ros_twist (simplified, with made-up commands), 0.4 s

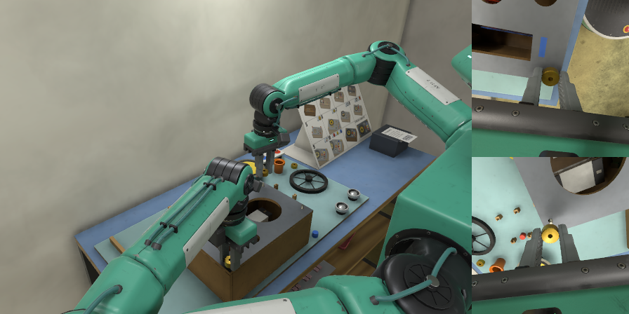R 551 -7 182, 0 0 -100, 18 98 0, 23. L 403 262 147, 0 0 -100, -100 1 0, 23. Base. Camera 15 618 716, 62 -59 -51, -69 -72 0

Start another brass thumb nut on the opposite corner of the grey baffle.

right_twist: {linear: {x: 0.000, y: 0.001, z: -0.057}, angular: {x: 0.00, y: 0.00, z: 0.00}}
right_gripper: {position: 0.000}
left_twist: {linear: {x: 0.000, y: 0.000, z: 0.000}, angular: {x: 0.00, y: 0.00, z: 0.00}}
left_gripper: {position: 0.000}
cmd_vel: {linear: {x: 0.000, y: 0.000}, angular: {z: 0.000}}
